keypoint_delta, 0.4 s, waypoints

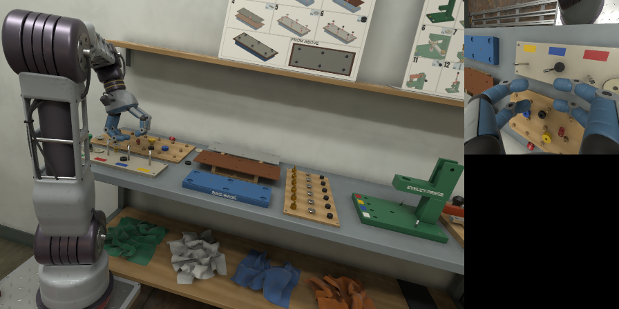R -263 316 822, 43 88 -21, -90 44 3, 35, tips 18 -26 131, 18 25 131, -18 25 130, -18 -25 130. Base. Camera 379, 6 36 93, 99 -15 0

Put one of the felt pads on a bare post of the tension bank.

R453504502513496526515488466t500500500i500500500m500500500r500500500 B500500500
